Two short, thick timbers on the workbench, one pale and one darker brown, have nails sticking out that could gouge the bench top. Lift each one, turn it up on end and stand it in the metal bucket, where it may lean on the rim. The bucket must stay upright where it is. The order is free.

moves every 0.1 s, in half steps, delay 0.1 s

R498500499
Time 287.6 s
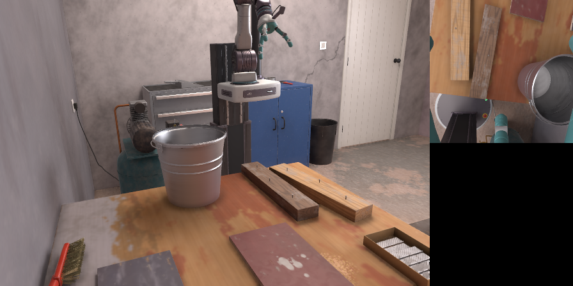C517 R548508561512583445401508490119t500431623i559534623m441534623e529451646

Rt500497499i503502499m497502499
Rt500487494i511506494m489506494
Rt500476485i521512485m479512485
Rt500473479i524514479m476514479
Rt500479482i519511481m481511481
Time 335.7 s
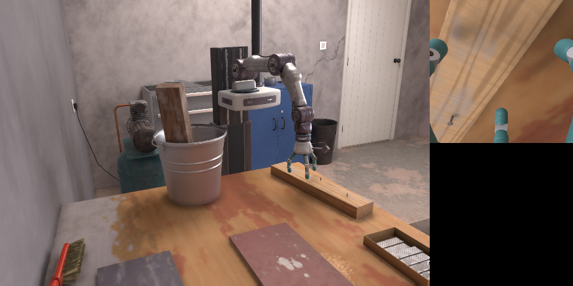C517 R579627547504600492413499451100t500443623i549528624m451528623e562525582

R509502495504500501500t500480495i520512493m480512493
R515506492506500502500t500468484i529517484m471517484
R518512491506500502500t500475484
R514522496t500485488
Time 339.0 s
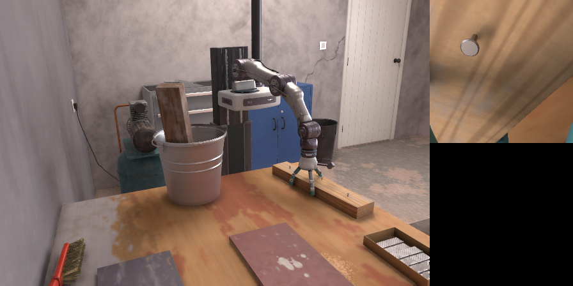C517 R584642545502600497413500451119t500423618i561535622m442533623e563546584

Ri494496501
hold
Ri495497500
Ri495497500
Ri495497500
Ri495497500
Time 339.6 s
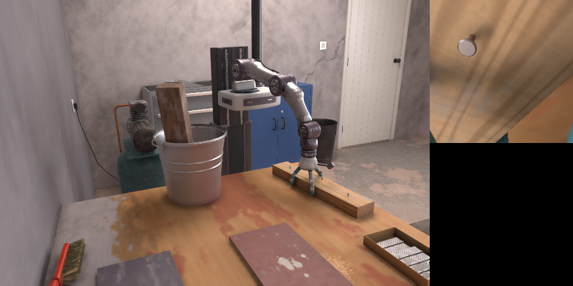C517 R584642545502600497413500451119t500423618i553530623m442534623e563546584

Ri494497500
Ri494497500
Ri494496501
Ri493496501
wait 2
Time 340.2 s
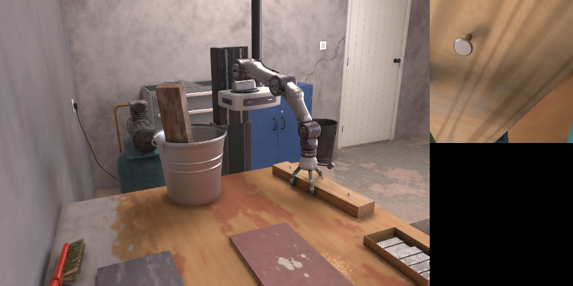C517 R584642545502600497413500451119t500422618i548528623m442534623e563546584

Ri494497501
hold
hold
Rt500514507i493496501m507496503
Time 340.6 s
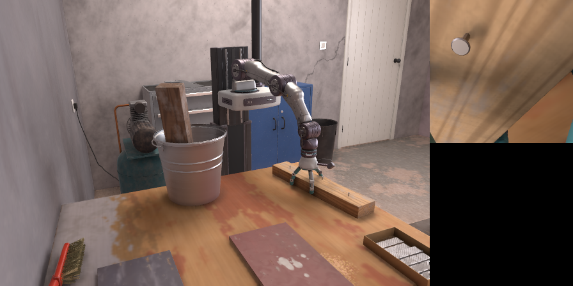C517 R584642545502600497413500451119t500421617i546527623m442534623e563546584

Rt500519508i491495501m510494503
Ri489494501m511494503
Rt500517506i485492500m508495502
Ri483490500m508496502
Rt500517506i481489500m509496502
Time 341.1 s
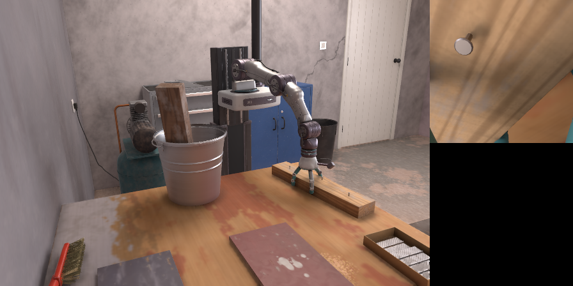C517 R584642545502600497413500452111t500427620i547527623m448530625e563546584

Ri480488499m510496502
Rt501519506i479488499m511495502
Rt501520506i478487499m512495502
Rt501522507i478487499m513495502
Rt501522507i477486498m514495502
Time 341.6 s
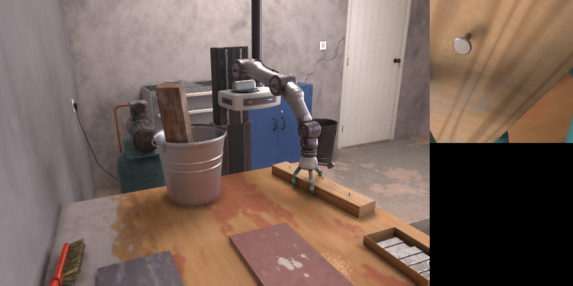C517 R584642545502600497413500451108t500426620i545526623m451528625e563546584

R497498500t501523507i477485498m515495502
R497496500t501525507i476485497m516494502
R497494500t501526508i475484497m517494502
R497492500t501527507i475483496m518494501
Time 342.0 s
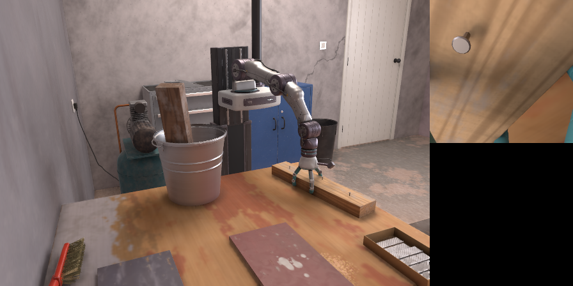C517 R584642545502600497413500451106t500426619i543525624m452527626e563546584

R499490502t502528507i474482495m518493501
R499488502t502529508i474482495m519493501
R499488502t502530508i475481495m518493501
R499488502t502531508i475481494m518493501
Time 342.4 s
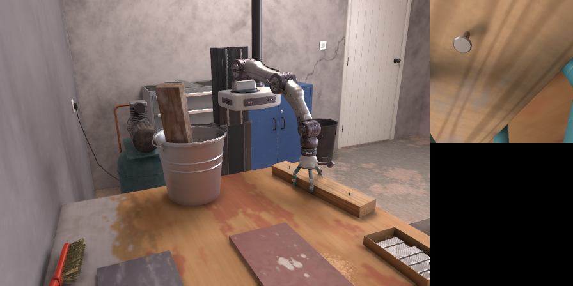C517 R584641545502600497413500451100t500426619i540523624m457525626e563544583

Rt502533508i476480493m518493500
Rt502534508i475479493m518493500
Rt502536508i475478492m518492500
Rt502537508i474477491m519491500
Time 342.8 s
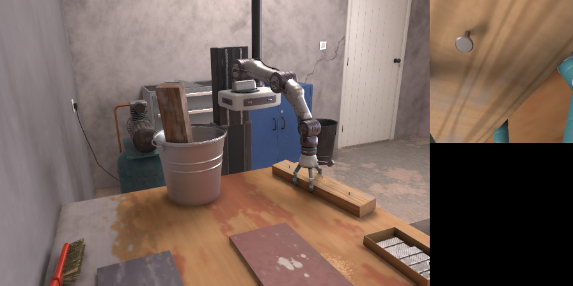C517 R584640545501600497413500451097t500425619i538522624m459524626e563543583

Rt502538507i473476490m520490499
R499492502t502538508i473475490
R498490499t502538507i474475490
R500488500t502538508i475475490m517490500
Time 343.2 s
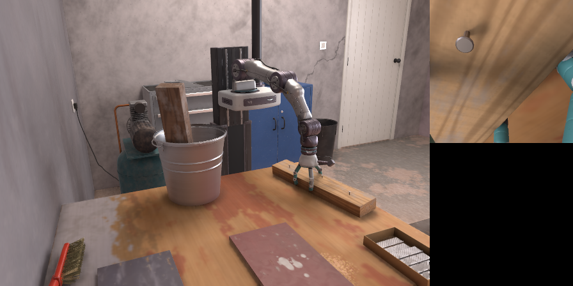C517 R584639545501600497413500451095t500426619i537521624m460523626e564543583

R499486502t502538508i475475490m515490500
R499484502t502538508i476474490m514491500
R499484502t502538508i477474490m513491500
R499484502t502539508i477474490m512491500
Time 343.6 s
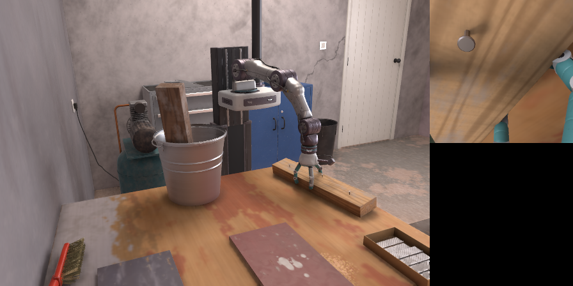C517 R584638545501600497413500451093t500426619i535520624m461522627e564541583

R499476502t502539508i478473490m511491500
R499474502498500499500t502539508i478473490m510491500
R499478502t500540508m525485496
R500480500
